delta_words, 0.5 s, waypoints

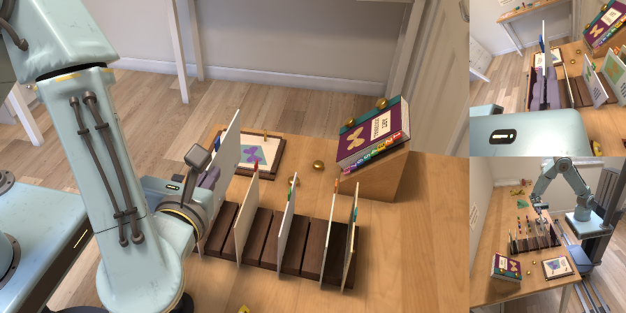R -58 388 400, 31 14 94, 95 4 -32, 2. Base. Camera 611, -4 66 75, 100 6 0

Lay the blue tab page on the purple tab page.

R left 3 up 35 away 67 tipaway 19 cw 16 tipleft 10 close 2
